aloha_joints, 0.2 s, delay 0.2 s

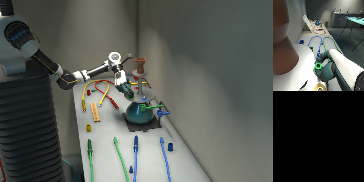R joints 31 0 72 -49 -100 130, 529 -377 222, 43 -33 -84, -62 -79 -1, 15, tips 7 33 122, 25 59 125, 8 66 127, -10 40 61, -21 40 55. Torso joints 432. Base. Camera -152 -1603 922, 45 77 -44, 87 -50 1
[0.538, -0.005, 1.261, -0.858, -1.745, 2.260, 0.15, 0.007, 0.033, 0.122, 0.025, 0.059, 0.125, 0.008, 0.066, 0.127, -0.010, 0.040, 0.061, -0.021, 0.040, 0.055, 0.432, 0.000, 0.000, 0.000]

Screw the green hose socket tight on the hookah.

[0.636, -0.015, 1.092, -0.864, -1.860, 2.446, 0.00, 0.023, 0.061, 0.110, 0.021, 0.045, 0.118, 0.005, 0.040, 0.113, -0.010, 0.041, 0.057, -0.021, 0.041, 0.053, 0.432, 0.000, 0.000, 0.000]
